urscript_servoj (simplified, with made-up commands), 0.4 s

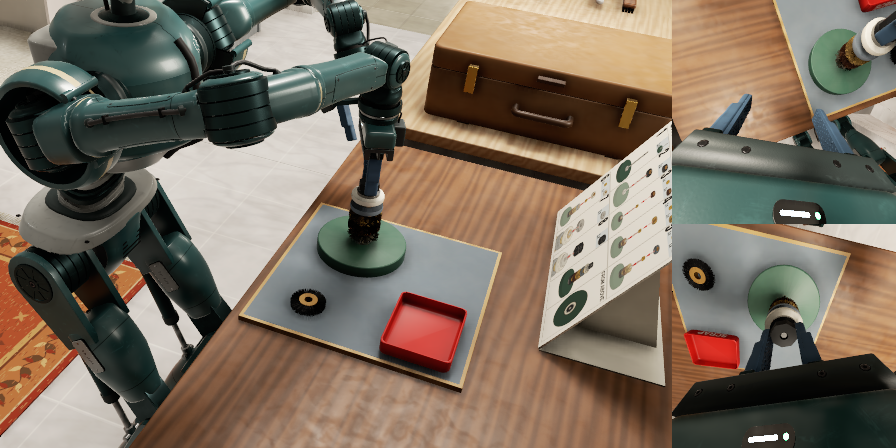R joints 111 4 -102 79 -67 84 -131, 452 50 1014, 0 0 -100, -38 92 0, 32. L joints 120 79 -109 135 89 -67 -153, 393 239 1012, 43 -25 -87, -52 -85 -1, 85. Torso joints 360. Base. Camera 689 -942 1636, -23 79 -57, 94 34 8
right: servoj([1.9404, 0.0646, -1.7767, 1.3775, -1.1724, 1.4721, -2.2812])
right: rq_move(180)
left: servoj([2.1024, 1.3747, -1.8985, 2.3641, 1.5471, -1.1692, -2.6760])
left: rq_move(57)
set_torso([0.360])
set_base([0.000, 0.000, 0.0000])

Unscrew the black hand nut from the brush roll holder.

right: servoj([1.9167, 0.0717, -1.7503, 1.3823, -1.2019, 1.4897, -2.5077])
right: rq_move(155)
set_base([0.000, 0.000, 0.0001])
